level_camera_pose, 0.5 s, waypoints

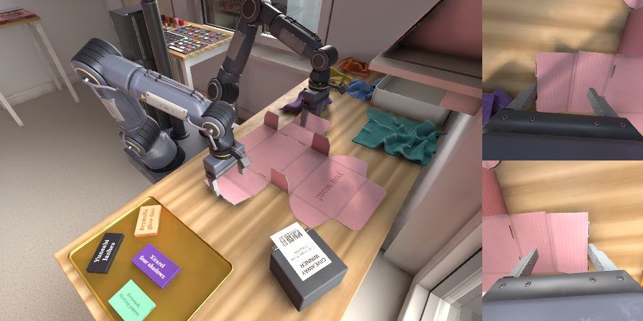R -54 568 521, 5 100 6, -70 8 -71, 94. L 245 567 828, -5 100 -5, -69 -7 -72, 95. Base. Camera 606, -2 68 73, 100 3 0
R487642380505600506430508429094 L561642457495600495431493428095 B500500500

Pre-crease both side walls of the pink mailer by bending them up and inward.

R493627387537584539441554440092 L555628451463584462441446440092
